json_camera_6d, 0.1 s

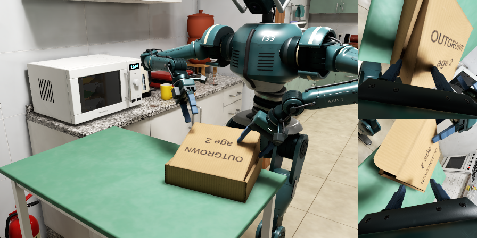R 44 -14 1117, 24 91 -33, 30 -40 -87, 64. L 240 92 1025, -45 66 60, -82 -57 2, 76. Base. Camera 528, 0 -95 -32
{"right": {"position": [0.044, -0.014, 1.117], "rotation": [0.923, -0.110, 0.369, 0.299, -0.398, -0.867], "gripper": 0.064}, "left": {"position": [0.240, 0.092, 1.025], "rotation": [-0.356, 0.483, -0.800, -0.822, -0.570, 0.021], "gripper": 0.076}, "base": [0.000, 0.000, 0.000]}

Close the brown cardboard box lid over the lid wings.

{"right": {"position": [0.055, -0.018, 1.110], "rotation": [0.957, -0.134, 0.256, 0.198, -0.342, -0.919], "gripper": 0.064}, "left": {"position": [0.240, 0.092, 1.025], "rotation": [-0.356, 0.483, -0.800, -0.822, -0.570, 0.021], "gripper": 0.076}, "base": [0.000, 0.000, 0.000]}
